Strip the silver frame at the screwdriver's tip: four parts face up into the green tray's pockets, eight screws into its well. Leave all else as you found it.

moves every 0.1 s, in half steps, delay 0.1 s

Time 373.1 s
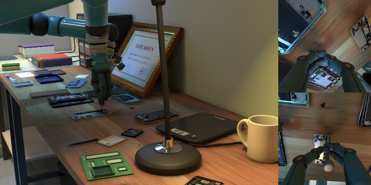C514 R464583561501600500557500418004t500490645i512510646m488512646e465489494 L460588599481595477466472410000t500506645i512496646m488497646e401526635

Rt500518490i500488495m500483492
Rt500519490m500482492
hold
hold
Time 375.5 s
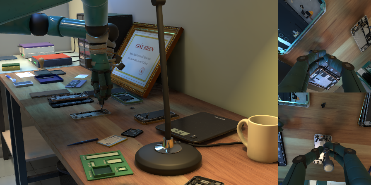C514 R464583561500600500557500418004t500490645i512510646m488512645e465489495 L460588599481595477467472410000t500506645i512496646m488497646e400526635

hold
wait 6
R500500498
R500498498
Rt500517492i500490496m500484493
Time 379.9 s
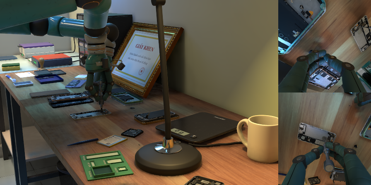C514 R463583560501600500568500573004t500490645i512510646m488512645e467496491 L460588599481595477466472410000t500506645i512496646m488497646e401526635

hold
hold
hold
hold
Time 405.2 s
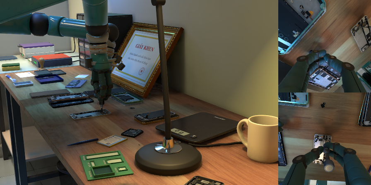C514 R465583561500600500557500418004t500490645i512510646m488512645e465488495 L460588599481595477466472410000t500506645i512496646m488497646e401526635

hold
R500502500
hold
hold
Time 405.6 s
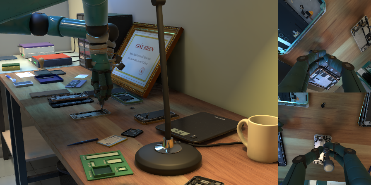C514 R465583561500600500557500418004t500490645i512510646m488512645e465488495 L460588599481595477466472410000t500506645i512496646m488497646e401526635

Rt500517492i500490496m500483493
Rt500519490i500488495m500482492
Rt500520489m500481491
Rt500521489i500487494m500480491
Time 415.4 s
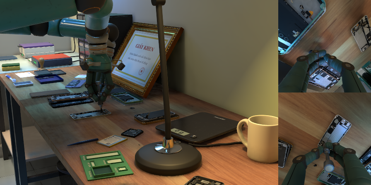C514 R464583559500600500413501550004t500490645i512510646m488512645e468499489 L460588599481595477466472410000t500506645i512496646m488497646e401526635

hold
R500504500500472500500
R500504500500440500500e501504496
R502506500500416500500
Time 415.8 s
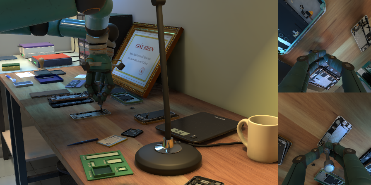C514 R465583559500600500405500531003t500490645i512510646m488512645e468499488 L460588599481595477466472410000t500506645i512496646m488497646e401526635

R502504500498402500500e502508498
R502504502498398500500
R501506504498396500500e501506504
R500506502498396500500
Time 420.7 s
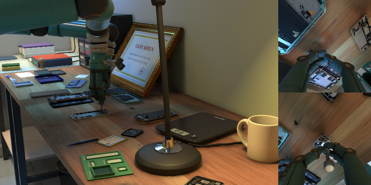C514 R465582560500600500470500405004t500490645i512510646m488512646e469502488 L460588599481595477466472410000t500506645i512496646m488497646e401526635

R500504500
R500504500
R500504500
R500504500
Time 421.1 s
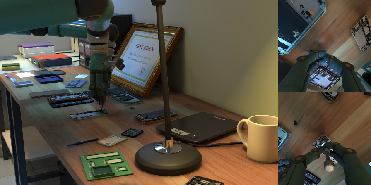C514 R465582560500600500470500405004t500490645i512510646m488512646e469503488 L460588599481595477466472410000t500506645i512496646m488497646e401526635

Rt500516492i500491496m500484493
Rt500518491i500489495m500482492
Rt500520490i500487495m500481491
Rt500521489m500480491
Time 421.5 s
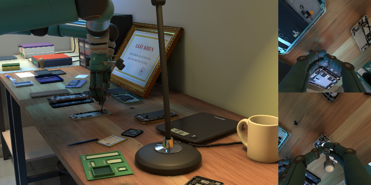C514 R465583560500600500470500405004t500490645i512510646m488512646e469503488 L460588599481595477467472410000t500506645i512496646m488497646e401526635

hold
Ri500487494
hold
hold
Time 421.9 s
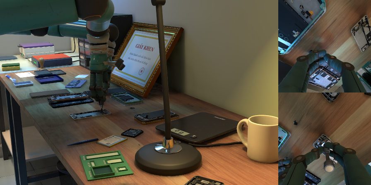C514 R465583560500600500470500405003t500490645i512510646m488512646e469503488 L460588599481595477467472410000t500506645i512496646m488497646e401526635

hold
hold
hold
hold
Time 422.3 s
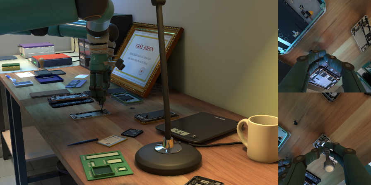C514 R465583560500600500470500405003t500490645i512510646m488512646e469503488 L460588599481595477466472410000t500506645i512496646m488497646e401526635

hold
R500502498
R500500498
hold
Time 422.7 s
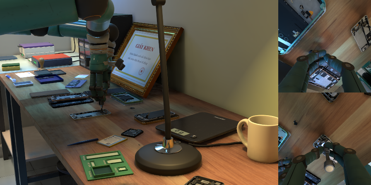C514 R465582560500600500470500405003t500490645i512510646m488512646e469503488 L460588599481595477466472410000t500506645i512496646m488497646e401526635

Rt500516493i500492497m500484493
Rt500514493i500493497m500485493
R500502500
R500504500t500515493
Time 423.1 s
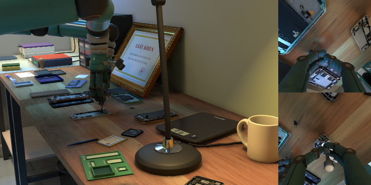C514 R465582560500600500470500405004t500490645i512510646m488512646e469503488 L460588599481595477466472410000t500506645i512496646m488497646e401526635

R500506500
Rt500517492i500490496m500483493
Rt500519490i500489495m500482492
Rt500521489i500487495m500480491
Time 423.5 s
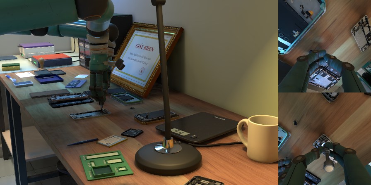C514 R465583560500600500470501405004t500490645i512510646m488512645e469503488 L460588599481595477466472410000t500506645i512496646m488497646e401526635

hold
hold
hold
hold
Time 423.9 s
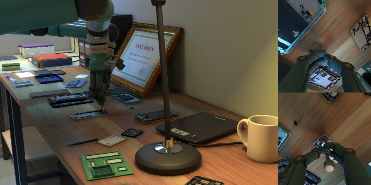C514 R465583560500600500470500405003t500490645i512510646m488512645e469503488 L460588599481595477467472410000t500506645i512496646m488497646e401526635

hold
hold
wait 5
R500504500
R500502500
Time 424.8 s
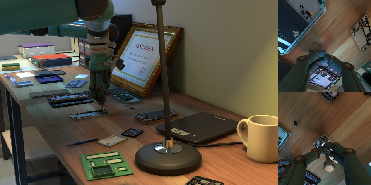C514 R465583560500600500470500405003t500490645i512510646m488512645e469503488 L460588599481595477466472410000t500506645i512496646m488497646e401526635

R500500500
R500498500
R500496500t500519490i500489495m500482492
R500492500t500515493i500492497m500485494
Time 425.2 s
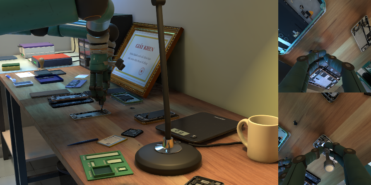C514 R465582560500600500470500405004t500490645i512510646m488512645e469503488 L460588599481595477467472410000t500506645i512496646m488497646e401526635

R500488500
R500488500500506500500e498488500
R500492500500542500500t500515493e497484505
R500496498500580500500e498490500
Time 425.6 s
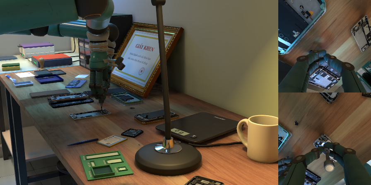C514 R465580560500600500465500406004t500490645i512510646m488512646e469500488 L460588599481595477466472410000t500506645i512496646m488497646e401526635

R499500496500598502500t500516492i500491496m500484493
R499502496500602502500t500518491i500489495m500482492e500496498
R500502498500604500500t500520489i500488494m500481491
R500498498500602500500t500521489i500487494m500480491e498490500
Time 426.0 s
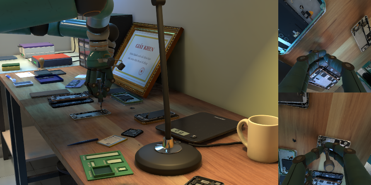C514 R465580559500600500417500444004t500490645i512510646m488512646e469500488 L460588599481595477466472410000t500506645i512496646m488497646e401526635

R500498498500602500500
R498500498500604500500e497484505
R498502498500602500500
R498498500502602500500
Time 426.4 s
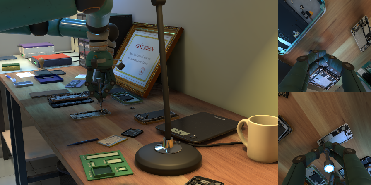C514 R465580559500600499403500526004t500490645i512509646m488512646e468497489 L460589599481595477467472410000t500506645i512496646m488497646e401526635

R498498500502602500500
R498500498500604500500e499490504
R496500501500604500500
R496500501500602500500e495488507
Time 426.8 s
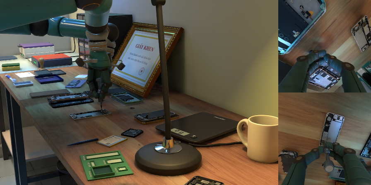C514 R464580559500600500439500580004t500490645i512509646m488512646e468496489 L460588599481595477467472410000t500506645i512496646m488497646e401526635

R498500500502602500500
R498500502502596500500e496488503
R498500502500560500500
R500500502500522500500
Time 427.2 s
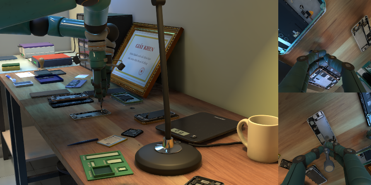C514 R464580559500600500514500599004t500490645i512509646m488512646e467493490 L460588599481595477467472410000t500506645i512496646m488497646e401526636

Rt500519490i500489495m500482491
R500500498t500515493i500493497m500485493
hold
hold
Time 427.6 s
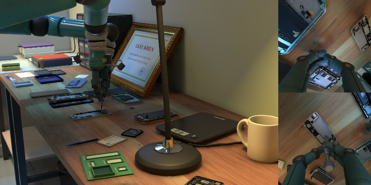C514 R464580559500600500518500598004t500490645i512510646m488512646e467493490 L460588599481595477467472410000t500506645i512496646m488497646e401526636

Ri500492497
hold
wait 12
R502476500
R501454494500504500500
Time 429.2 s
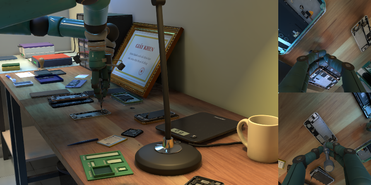C514 R464578559500600500518500598004t500490645i512510646m488512646e467493489 L460588599481595477467472410000t500506645i512496646m488497646e401526636

R502456477500514500500
R503476459500526500500e495476460
R505490444500534502500
R506496440500536502500
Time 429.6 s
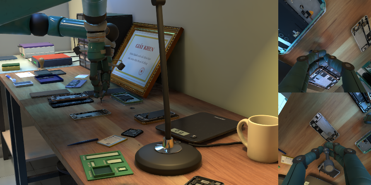C514 R465572551500600500535500594004t500490645i512510646m488512646e466488481 L460588599481595477466472410000t500506645i512496646m488497646e401526635

R506502436500536500500
R506500438500538500500
R504500439500538500500
R506500436498536500500
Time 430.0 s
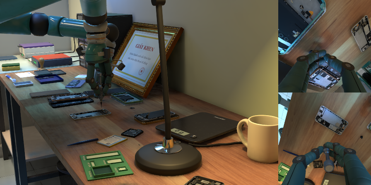C514 R466572538500600500559500581004t500490645i512510646m488512646e465487468 L460588599481595477467472410000t500506645i512496646m488497646e400526635

R506500436498536500500e484492442
R506500438500536500500e482494440
R504500439500536500500e480496440
R506500436500538500500
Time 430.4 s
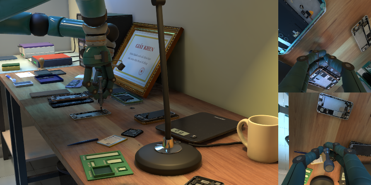C514 R467572526500600500576500565004t500490645i512510646m488512646e462486458 L460588599481595477467472410000t500506645i512496646m488497646e401526635

R506500438500538500500
R504500439498536500500
R504500437498536500500
R506500436500536500500
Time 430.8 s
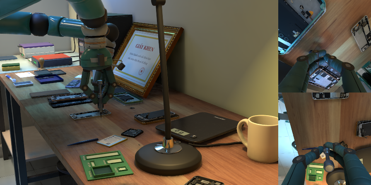C514 R468572511500600500593500538004t500490645i512510646m488512646e455488442 L460588599481595477467472410000t500506645i512496646m488497646e401526635

R506502436500536500500
R506502436500538502500
R504500439500538502500
R504500439500536500500
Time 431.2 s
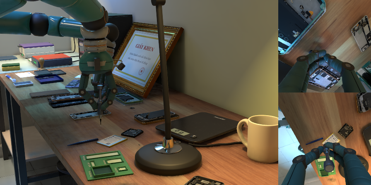C514 R469572498500600500599500511004t500490645i512510646m488512646e448490430 L460588599481595477467472410000t500506645i512496646m488497646e401526635

R506500438498536500500
R506500436498536500500
R506500438500538500500
R504500437500538500500
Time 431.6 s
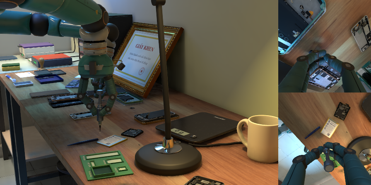C514 R470572484500600500599500484004t500490645i512510646m488512646e439494420 L460588599481595477467472410000t500506645i512496646m488497646e401526635

R504500437500536500500
R504500439500536500500
R506500438500536500500
R506500436498536500500e457516471
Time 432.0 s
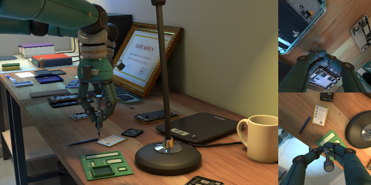C514 R471572471500600500591500458004t500490645i512510646m488512646e429496412 L460588599481595477467472410000t500506645i512496646m488497646e401526635

R504500437498538500500e457520473
R504500439500538500500
R506500438500536500500
R506500438500536500500
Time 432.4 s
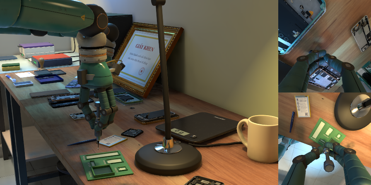C514 R472572459500600500578500437004t500490645i512510646m488512646e422499408 L460588599481595477467472410000t500506645i512496646m488497646e401526635

R504500440500536498500
R503504443500534500500
R502518461498524500500e483508493
R503530481e500510498
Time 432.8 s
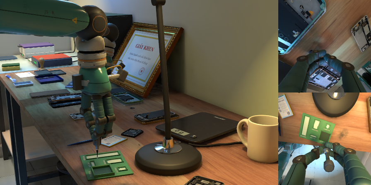C514 R473574446500600500558500418004t500490645i512510646m488512646e413501404 L460588599481595477466472410000t500506645i512496646m488497646e401526635

R503524493e502504500
R502508498500500500500e500498500
R498502500e500498500
hold
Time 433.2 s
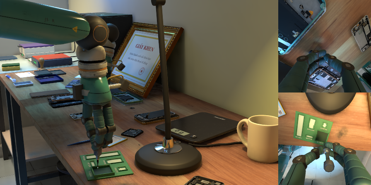C514 R474577445500600500557500418004t500490645i512510646m488512646e414502404 L460588599481595477467472410000t500506645i512496646m488497646e401526635

hold
hold
hold
hold
R501504508
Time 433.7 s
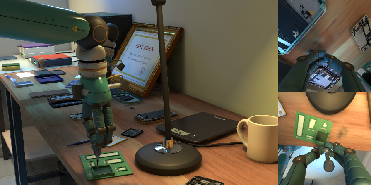C514 R474577445500600500557500418004t500490645i512510646m488512646e414502404 L460588599481595477466472410000t500506645i512496646m488497646e401526635

R504510513
R504514512
R501516504
R500514500
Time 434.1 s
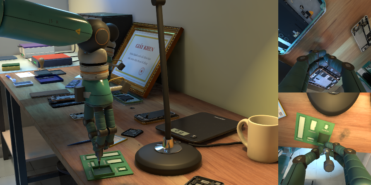C514 R474580447500600499557500418004t500490645i512510646m488512646e416501405 L460588599481595477466472410000t500506645i512496646m488497646e401526635

R500510500
R500508500
R500508500
hold
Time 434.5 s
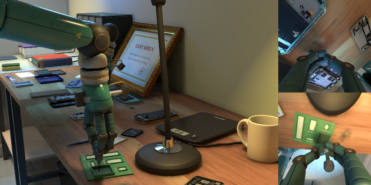C514 R474581448500600500557500418004t500490645i512510646m488512645e417501406 L460588599481595477466472410000t500506645i512496646m488497646e401526635

R500504500t500516492i500491496
Rt500518491i500489495m500483492
Rt500520489i500487494m500481491
Rt500521489
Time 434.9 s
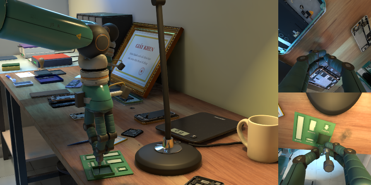C514 R474582448500600500557500418004t500490645i512510646m488512645e417500406 L460588599481595477467472410000t500506645i512496646m488497646e400526635

Rt500516492i500491496m500485493
R500500500t500515493i500492497m500485494
hold
hold
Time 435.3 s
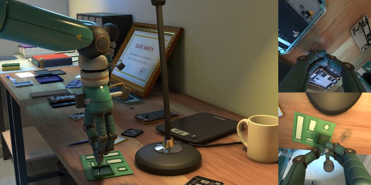C514 R474582447500600500557500418004t500490645i512510646m488512646e417500406 L460588599481595477467472410000t500506645i512496646m488497646e401526635

R500502500
hold
hold
hold
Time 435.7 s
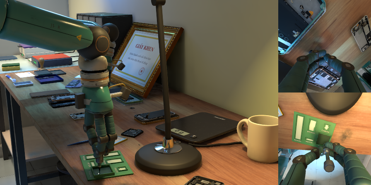C514 R474582448500600500557500418004t500490645i512510646m488512646e417500406 L460588599481595477466472410000t500506645i512496646m488497646e401526635

hold
R500496500
R500490500
R500486500
R500482500
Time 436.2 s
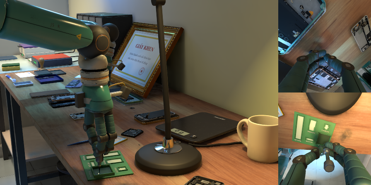C514 R474581447500600500557500418004t500490645i512510646m488512646e416500406 L460588599481595477467472410000t500506645i512496646m488497646e401526635

R500476500
R500476500
R498484500
hold
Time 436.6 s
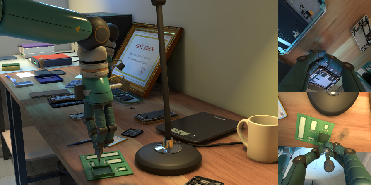C514 R474576447500600500557500418004t500490645i512510646m488512646e415501405 L460588599481595477466472410000t500506645i512496646m488497646e401526635

hold
hold
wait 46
R501486516 L515498491
R498474539 L528496483
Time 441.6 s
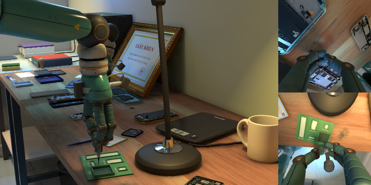C514 R474576448500600499557500418004t500490645i512510646m488512646e416500405 L460588599481595477467472410000t500506645i512496646m488497646e401526634

R498480571500502500500e537498514 L529494481
R497494596 L522496484
R497498608 L513498492
R495500608500502500500
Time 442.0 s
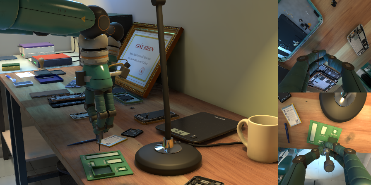C514 R473573464500600499556499417004t500490645i512510646m488512646e427497411 L466587595481595477467471410000t500506645i512496646m488497646e405526628

R493500608
R493500608502502500500
R495498608
R495498608
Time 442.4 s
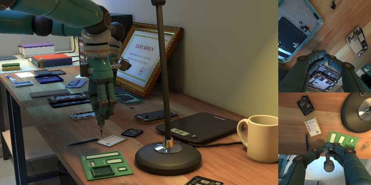C514 R472573487500600499555500417004t500490645i512510646m488512646e443492425 L466587595481595477467472410000t500506645i512496646m488497646e405525628

R496498610502502500500
R495500608e561478597
R495500608500502500500e553478601
R495498608e545482602
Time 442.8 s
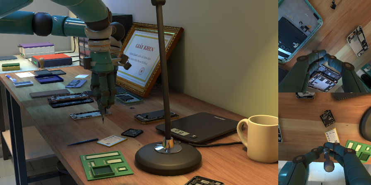C514 R471573507500600500554500416004t500490645i512510646m488512646e454488440 L466587595481595477467472410000t500506645i512496646m488497646e405525628

R493498608502502500500e537488601
R495498608
R495500608502502500500
R495500606
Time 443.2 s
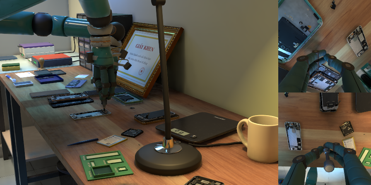C514 R470573533500600500553500415004t500490645i512510646m488512646e464486468 L466587595481595477466472410000t500506645i512496646m488497646e405526629

R495498602500502500500
R495502594
R495514570e501508569
R497528545
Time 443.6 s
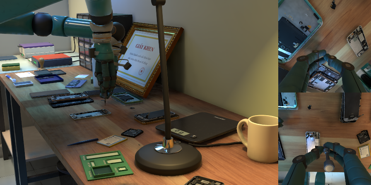C514 R469573554499600499552500415004t500490645i512510646m488512646e466488487 L466587595481595477466472410000t500506645i512496646m488497646e405526629

R500534522t500514493
R501534506
R502520500
hold
